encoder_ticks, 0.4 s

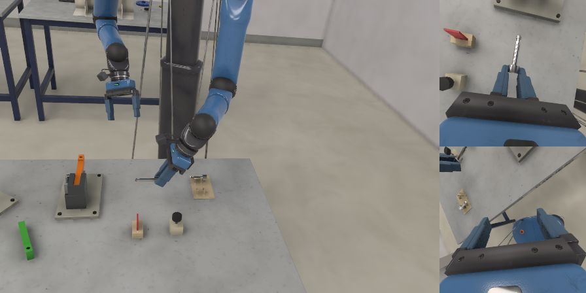R joints -31 -49 140 0 -56 -142, 251 -114 136, 49 29 -82, -2 -94 -35, 94. L joints -2 3 97 28 -88 114, 494 98 84, 17 -48 -86, -94 -35 1, 21. Torso joints 803. Base. Camera 1389 338 827, -84 -7 -54, -16 98 13
1698,1495,3637,2048,1410,429,94,2029,2083,3152,2369,1044,3346,21,803,0,0,2048

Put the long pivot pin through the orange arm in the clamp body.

1698,1495,3637,2049,1410,428,94,1911,2172,3045,2346,1120,3440,0,803,0,0,2048
